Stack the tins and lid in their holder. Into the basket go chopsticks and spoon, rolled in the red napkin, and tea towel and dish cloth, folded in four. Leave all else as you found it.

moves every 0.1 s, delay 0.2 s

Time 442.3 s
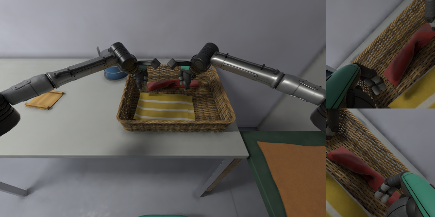C548 R526598376500600501483499599031t515524624i524570625m506570625r490540566l478539560e588546289 L477597376500600500482500402031t515476624i524431625m506430625r490460566l479461559e413547290 E500542

R507475479 L495474479
R508476475 L495476475
R509476472 L494477472
R510477469e521488486 L494477470
R510479467 L493479467
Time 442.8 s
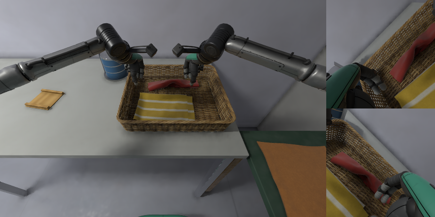C548 R529583364500600501483499599031t515524624i524570625m506570625r490540566l478539560e598541284 L474583365500600501482501402031t515476624i524431625m506430625r490460566l479461559e404542285 E500542

R511480465 L493479465e480489486
R511483466 L493482466
R510486469 L494486470
R508489475 L496489476
R505493481 L497492481
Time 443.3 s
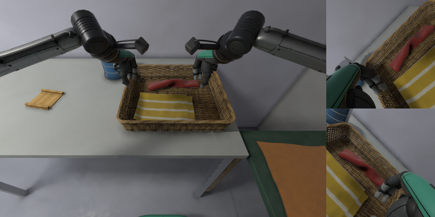C548 R534573347500600501483499599031t515524624i524570625m506570625r490540566l478539560e609537275 L471573347500600501482501402031t515476624i524431625m506430625r490460566l479461559e394538278 E500542

R503496489 L498496488
R501498496
R500499499499500500500
R500500500
L500499500
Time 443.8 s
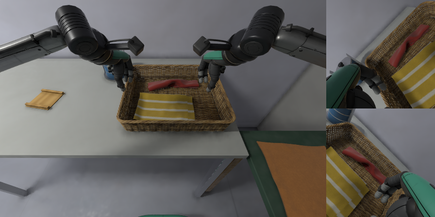C548 R536571341500600500483500599031t515524624i524570625m506570625r490540566l478539560e612536272 L470571342500600500482500402031t515476624i524431625m506430625r490460566l479461559e391537276 E500542

L495499498
L488499495500499500500
L479500490
L470500487500498500500
L466499486
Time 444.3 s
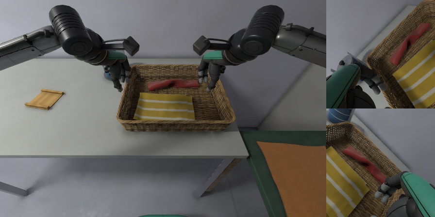C548 R536571341500600500483500599031t515524624i524570625m506570625r490540566l478539560e612536272 L465571340500600500483500401031t515476624i524431625m506430625r490460566l479461559e388537272 E500542

L464499485500498500500
L463500484499498500500
L463500484499498500500
L463499484500498500500
L463500484500498500500
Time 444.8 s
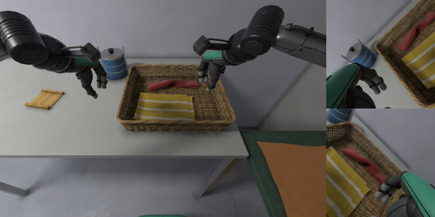C548 R536571341500600500483500599031t515524624i524570625m506570625r490540566l478539560e612536272 L446571332500600500487500401031t515476624i524431625m506430625r490460566l479461559e377535253 E500542

L463499484
L463500484499498500500
L465500485
L470499487500498500500
L477499490
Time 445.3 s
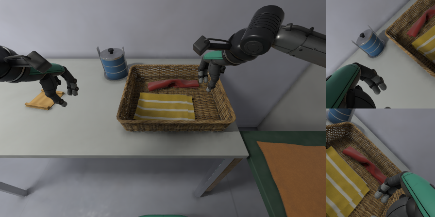C548 R536571342500600500483500599031t515524624i524570625m506570625r490540566l478539560e612536272 L426571324500600500490500400031t515476624i524431625m506430625r490460566l479461559e372530232 E500542

L483500493
L489500496
hold
hold
hold
